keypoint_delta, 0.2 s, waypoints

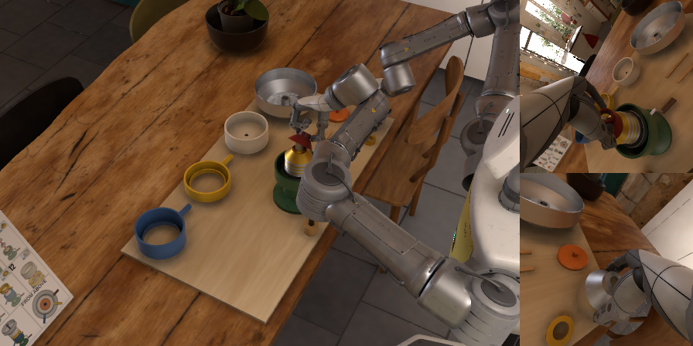R 338 1334 1534, 0 100 0, -18 0 98, 78, tips 11 4 134, 26 99 136, 7 98 135, -11 47 60. L 106 1172 1249, -19 95 -24, 78 0 -63, 19, tips 16 -26 122, 17 -75 124, 7 -47 79, -11 -44 71. Base. Camera 1396, -1 72 69, 100 1 0

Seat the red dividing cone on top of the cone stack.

R501500500496500514499501484t497521498i499492501m500489499r500500500 L499500500486501512515501488t500494499i501504499m500500495r500500496 B499500500
